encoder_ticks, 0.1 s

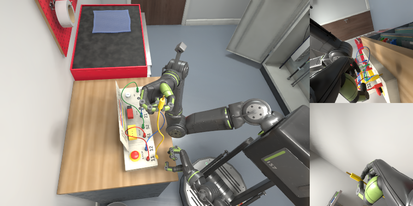R joints 48 30 42 120 75 -91 82, 409 -354 495, 42 89 18, 89 -44 9, 0, tips 18 37 106, 19 55 107, 6 45 62, -10 43 56, -22 42 51. L joints 77 -4 -102 89 35 -7 -32, 367 -314 102, 57 -72 -39, 77 63 -3, 19, tips 17 -23 106, 17 -71 108, 6 -43 74, -10 -40 66, -22 -39 59. Torso joints 470. Base. Camera 568 -195 901, -35 -40 -85, -81 58 6
2597,2385,2523,3415,2900,1012,2977,0,18,37,106,19,55,107,6,45,62,-10,43,56,-22,42,51,2923,2001,884,3058,2449,1963,1690,19,17,-23,106,17,-71,108,6,-43,74,-10,-40,66,-22,-39,59,470,0,0,2048

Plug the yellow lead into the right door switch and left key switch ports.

2597,2386,2522,3415,2899,1012,2977,0,19,43,103,20,51,104,6,45,62,-10,43,56,-21,41,51,2926,1996,881,3049,2451,1969,1690,18,17,-25,106,17,-68,108,7,-44,74,-10,-40,66,-21,-39,59,470,0,0,2048
